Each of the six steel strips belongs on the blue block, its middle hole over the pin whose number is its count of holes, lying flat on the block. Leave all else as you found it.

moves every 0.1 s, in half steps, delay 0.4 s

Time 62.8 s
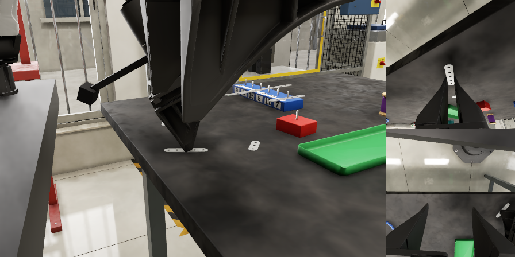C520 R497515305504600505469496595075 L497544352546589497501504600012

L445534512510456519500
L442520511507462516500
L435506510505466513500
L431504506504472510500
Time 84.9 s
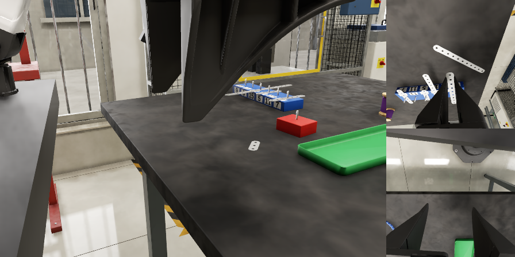C520 R497515305504600505469496595075 L512533429538591515459502591012

L535526525498504499500
L531524519499504497500
L527520513
L524514510500504496500
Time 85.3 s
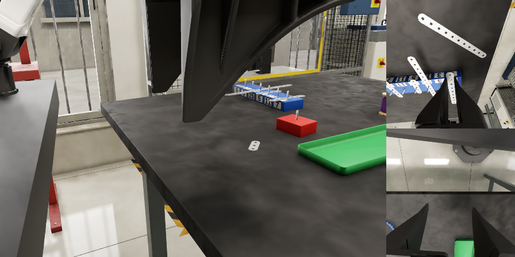C520 R497515305504600505469496595075 L521534436539591516460502592012

L519508508
hold
hold
L498504504499502502500
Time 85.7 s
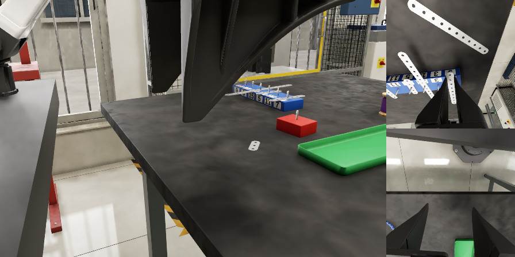C520 R497515305504600505469496595075 L524536437540590516460501592012

L485504500499500508500
L485516500
L489530500498500510500
L491538501
L493542501498500510500
L495544502
L499542502
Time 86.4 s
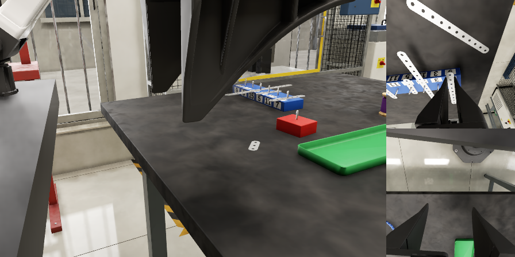C520 R497515305504600505469496595075 L524536437539591516461501592012

L501546503498500506500
L503552503
hold
hold
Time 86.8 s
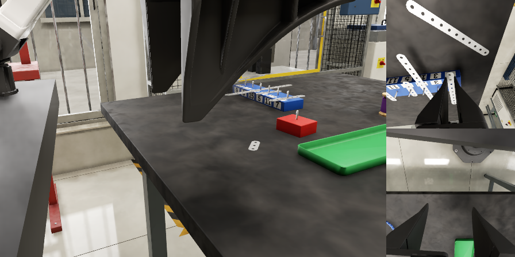C520 R497515305504600505469496595075 L523538437538591516460501592012

hold
hold
L501524503498500504510
L501524503498500504508
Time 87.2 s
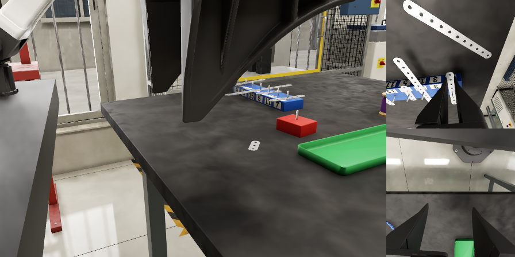C520 R497515305504600505469496595075 L524541437537592515460501592012

hold
L501524503
L501520503499500502500
hold
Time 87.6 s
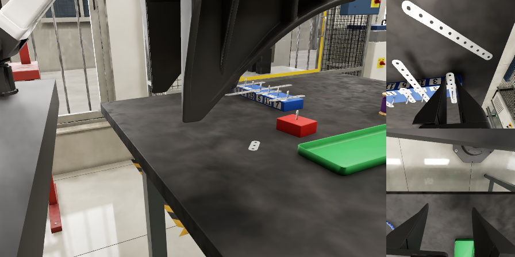C520 R497515305504600505469496595075 L524541437537592515460501592021

hold
L497480501
L493442501501498498500
L492414499502492496500
L496392498505484493507
L503390499506476485500
L507402503508470480500
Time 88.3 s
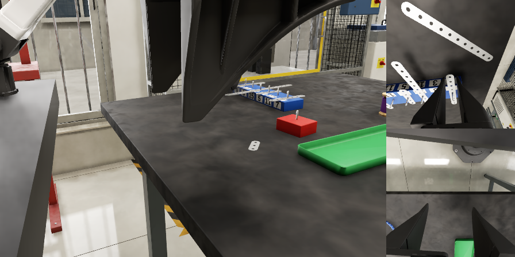C520 R497515305504600505469496595075 L524542437537592515460500592020

L504426500506468479500
L498454495506466481500
L487476490504462484500
L481486488506454485500
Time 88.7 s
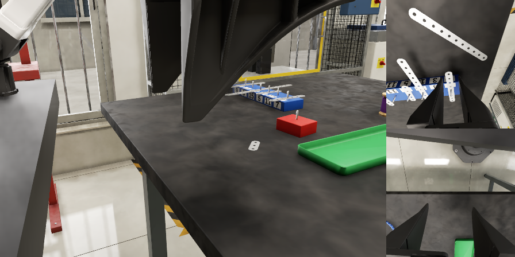C520 R497515305504600505469496595075 L522535437536592517456500590027

L479482487507450483500
L479474487508446480500
L481470488509444478500
L479472489509442478500
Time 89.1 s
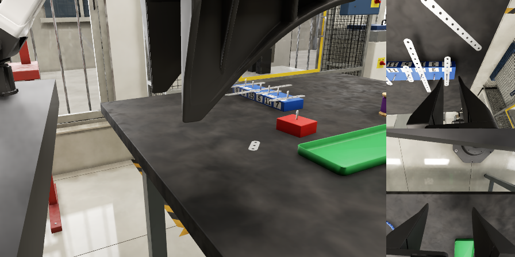C520 R497515305504600505469496595075 L521530436537590524444501583027

L470480490510440485500
L457488489511440489500
L455494488510442491500
L451504487510444496500
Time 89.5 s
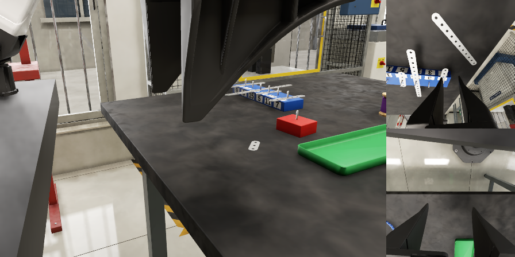C520 R497515305504600505469496595075 L516532434533589532430501571027

L451528489511448500500
L455550488509452504500
L469560492508460501500
L481564492507468499500
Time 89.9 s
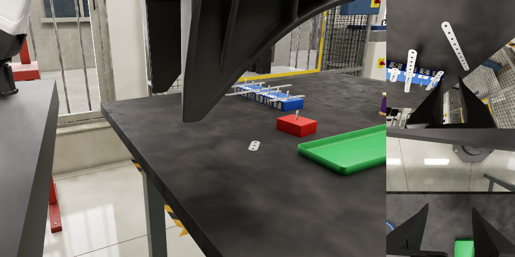C520 R497515305504600505469496595075 L511533431527586543414502550027

L487566495
L488562497
L493546497
L496532500504494500500
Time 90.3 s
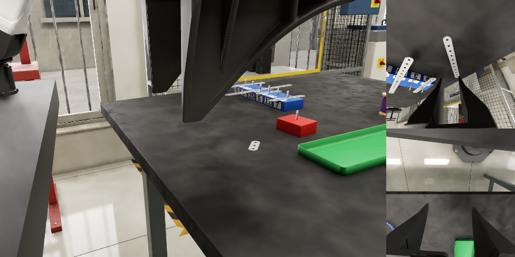C520 R497515305504600505469496595075 L507536429519585549405503533027

L498524499
hold
hold
hold
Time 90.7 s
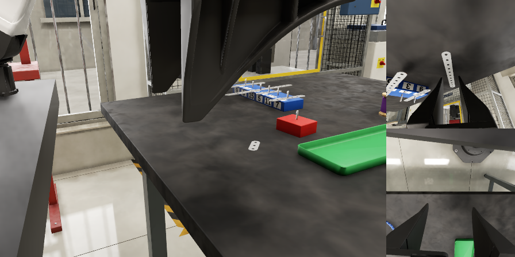C520 R497515305504600505469496595075 L505542429515585551404502526027

L496526498
L499530497
L499536497504500502500
L497542497
L493544495
L491544494504500506500
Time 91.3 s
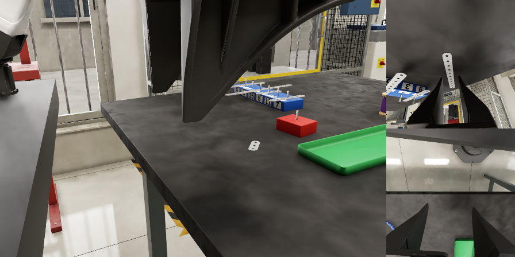C520 R497515305504600505469496595075 L506542429516585551403503526027

L489540495
L489536495502500505500
hold
L489534495502500505484
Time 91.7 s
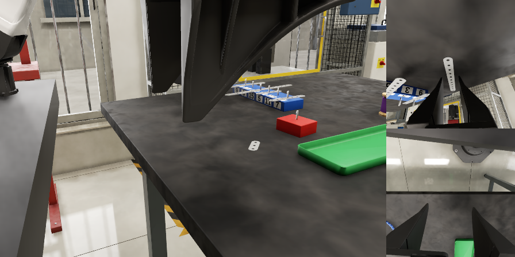C520 R497515305504600505469496595075 L506545428516585551403502526027

hold
hold
L487534495501498507497
hold
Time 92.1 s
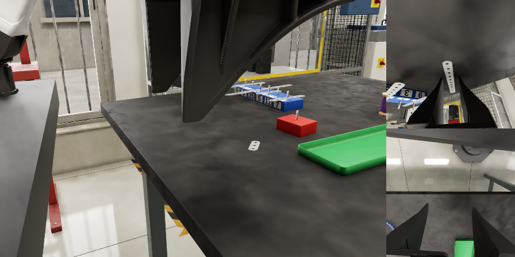C520 R497515305504600505469496595075 L506546428516584552403502526013

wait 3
L489518485497508503500
L491506475491518501500
L486502466489526500500
L476502458487534499500
L466502452485542500500
L459502447484548502500
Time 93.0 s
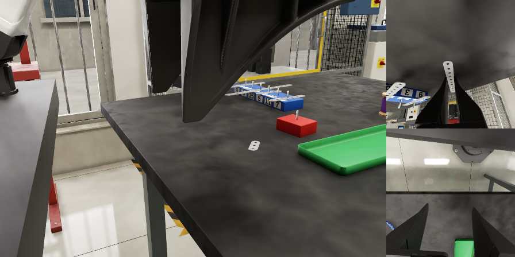C520 R497515305504600505469496595075 L506545428516584552403503526012

L454502443484554502500
L451500441486556503500
L445500439485558505500
L442500440485558505500
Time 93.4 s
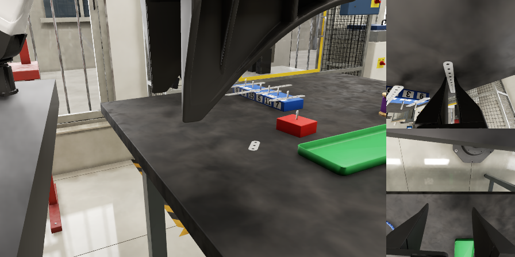C520 R497515305504600505469496595075 L502545426522585548407503537012

L440500441484556507500
L436500444486556507500
L435500441486556507500
L431500442488556508500
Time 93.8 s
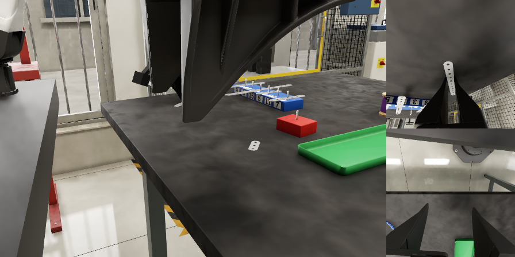C520 R497515305504600505469496595075 L494545420529587539417503556012

L418502441488554514500
L406504444488552519500
L403504446490548520500
L401504447491542518500
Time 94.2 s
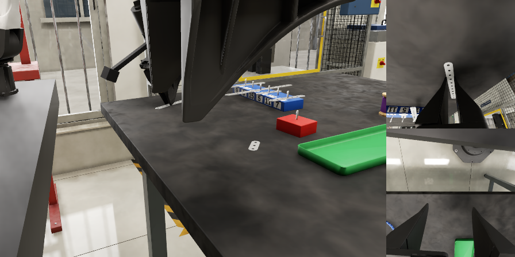C520 R497515305504600505469496595075 L485545414533590528431503572012

L404504450493536517500
L412504456494530515500
L423504462493520512500
L434504471494510509500
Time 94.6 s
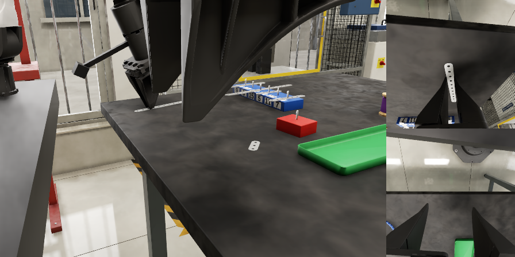C520 R497515305504600505469496595075 L475545408533593517447503585012

L448502483500504506500
L460502492503500503500
L473500498
L482498501504498502500
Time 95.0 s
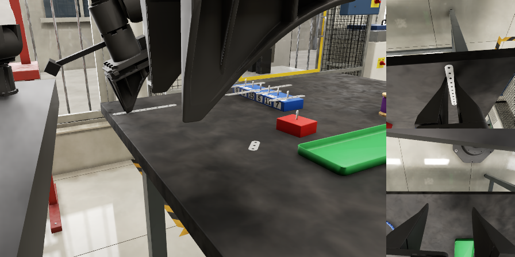C520 R497515305504600505469496595075 L466545402532594511458503591012

hold
hold
L486498503504498502522
hold
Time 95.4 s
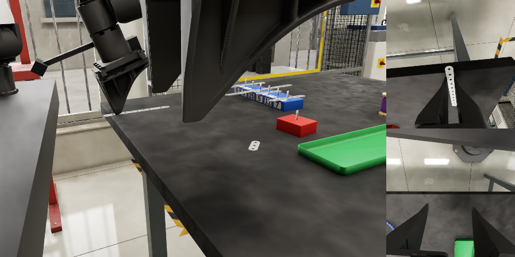C520 R497515305504600505469496595075 L462545400531594511459503591012

hold
hold
L485496500
L480492501501496498500
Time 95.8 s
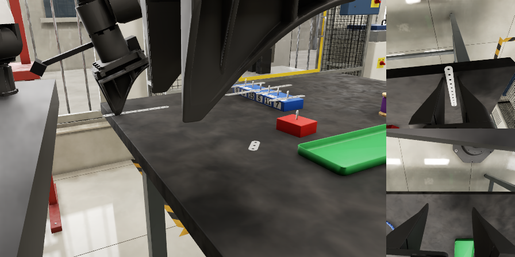C520 R497515305504600505469496595075 L462545400531594511459502591034

L473490498
L465490495501496498500
L468502493
L476520495
L483530500
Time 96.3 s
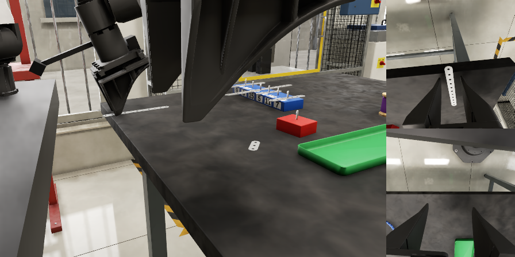C520 R497515305504600505469496595075 L461544400532594511459503591034

L490530503503498503500
L496526500504498502500
L498518499
hold
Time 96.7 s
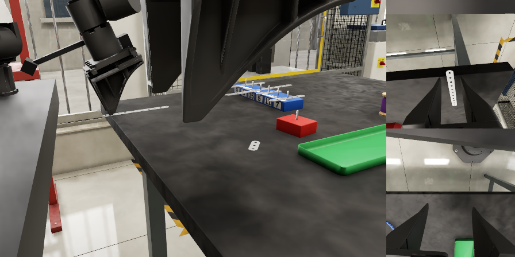C520 R497515305504600505469496595075 L458545399532594510459504591034

hold
L497514501502498501466
hold
hold
hold
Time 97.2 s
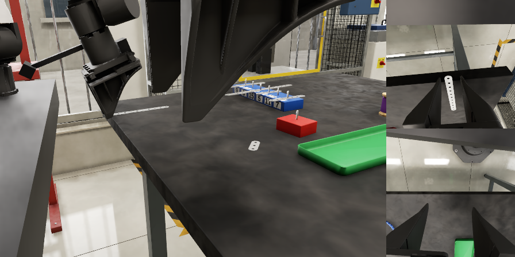C520 R497515305504600505469496595075 L458546399531594511459503591034

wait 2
L497486512504500500500
L504460517
L516452515502502505500
L535448510500506511500
L577448508500506506500
L603458507500506506500
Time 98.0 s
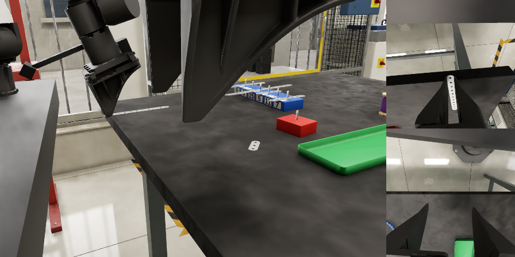C520 R497515305504600505469496595075 L458546398532594510459504591012

L614474512500506506500
L621482515500504504500
L624488518
L626494519500504504500
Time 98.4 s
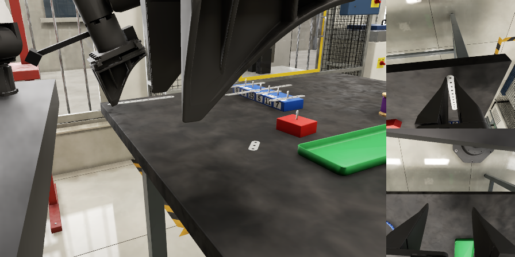C520 R497515305504600505469496595075 L466538400532594511459503591012

L624498518502504505500
L618502518
L611506519501504507500
L606510521
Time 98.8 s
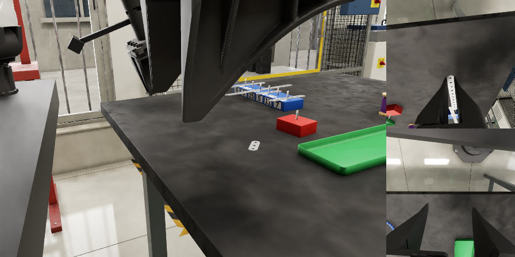C520 R497515305504600505469496595075 L486535402533594512459503591012

L598512520
L588514518501504509500
L574518515499504508500
L564524513499504508500
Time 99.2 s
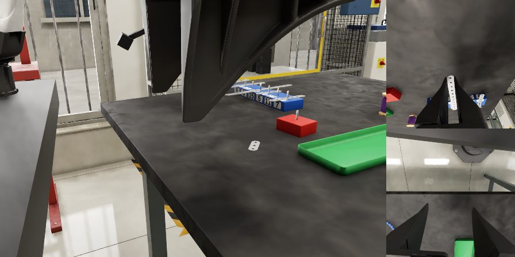C520 R497515305504600505469496595075 L504534403535593513459503591012

L550528514499502508500
L544532514500502506500
L540530512499502502500
L537528511499502497500
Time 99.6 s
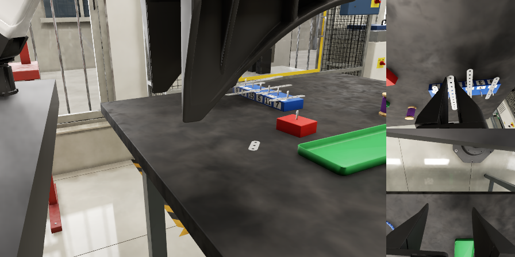C520 R497515305504600505469496595075 L523533406537592514459503591012

L527522509
L519518508
hold
hold
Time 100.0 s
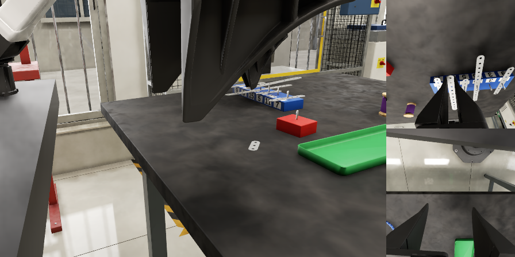C520 R497515305504600505469496595075 L531535407538591514459503591012

hold
hold
L493506512505500504500
L480500518510498508500
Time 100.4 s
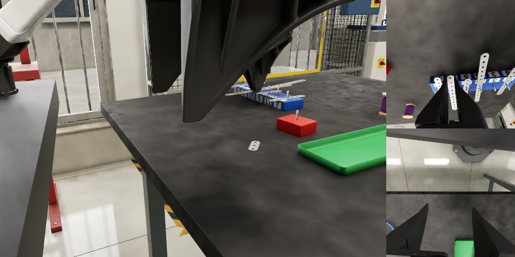C520 R497515305504600505469496595075 L533536407539591514459504591012

L486498514506498507500
L494496509504498502500
L500496504502500501500
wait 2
L514492508502498494500
L520492508504498491500
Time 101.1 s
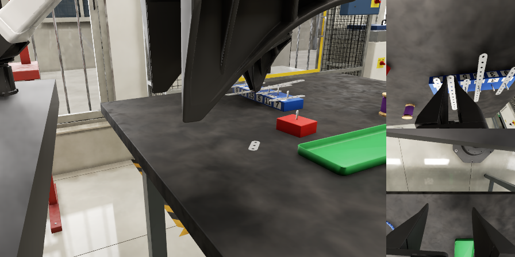C520 R497515305504600505469496595075 L532536408538591515459502591012

L511510505503498497500
L499530502502500505500
L493540501501500509500
L492544503
L495546502
L499544502
L504546502500500504500
L506550502
L507552503
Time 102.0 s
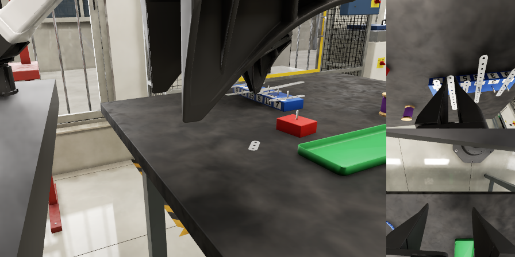C520 R497515305504600505469496595075 L532538407537592515459502591012

hold
L506548502
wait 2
L498538506504498506500
L494534509506498507500
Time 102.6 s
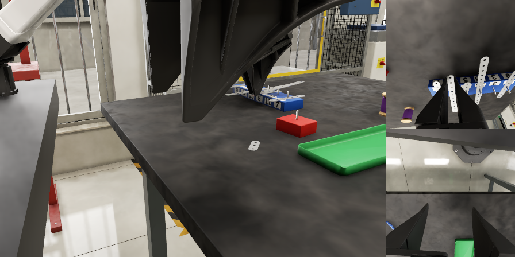C520 R497515305504600505469496595075 L532539407537592515459502591012

L495536507503498508500
L498540504501500507500
L501544503500500504500
L504546502
L504548502
L503548503
L501540503
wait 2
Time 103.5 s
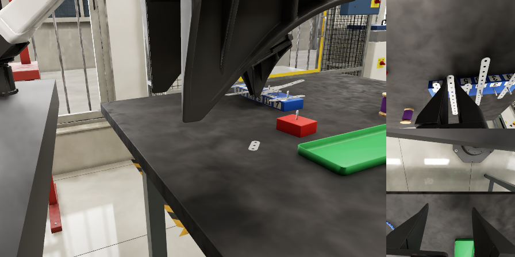C520 R497515305504600505469496595075 L532541407537592515459502591012

L501526503501500503510
L501526503501500503507
hold
hold
hold
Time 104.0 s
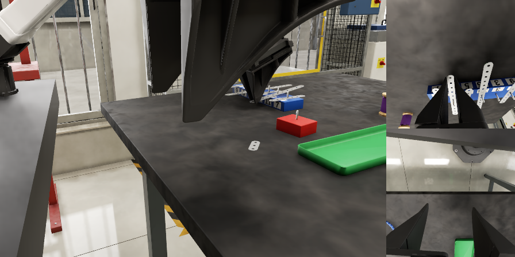C520 R497515305504600505469496595075 L532542407536592515459501591012

hold
L495482502501502503500
L489442500502504501500
L491412485499510497500
L496390468499516493497
L506390453497522486500
L513402436497528481500
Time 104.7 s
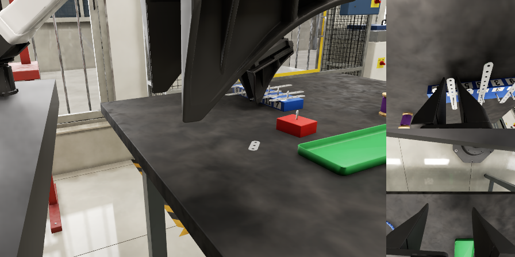C520 R497515305504600505469496595075 L532542407536592515459501591019

L518422425498532480500
L518442419498536480500
L514456408498542480500
L508462395496548479500
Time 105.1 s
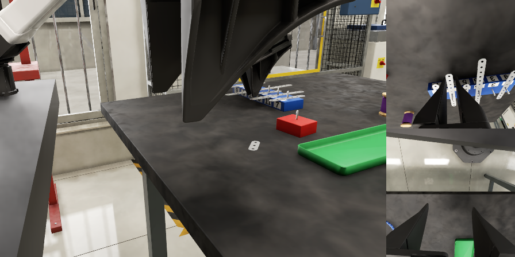C520 R497515305504600505469496595075 L531535405536592514462501593016

L498464383496552479500
L496464373496556479500
L495464368494558478500
L496472371494558478500
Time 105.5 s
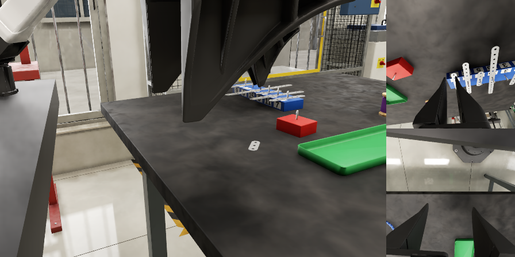C520 R497515305504600505469496595075 L532531395543590508476502597016

L493506379495556485500
L488538385497556490500
L489550394497552492500
L492556402497548492500
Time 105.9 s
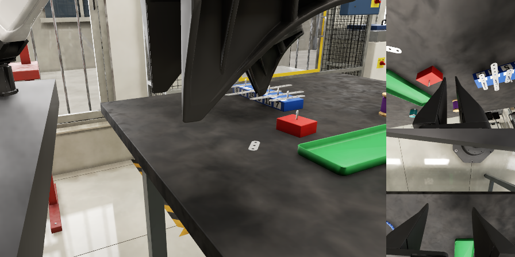C520 R497515305504600505469496595075 L530531378547588497500503600016

L493566417498540495500
L494574435498532499500
L489578457
L487572473502516505500
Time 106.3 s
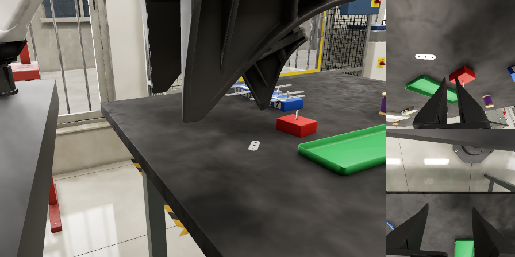C520 R497515305504600505469496595075 L528533365549586487520503598016

L486560486
L489546491502508505500
hold
hold
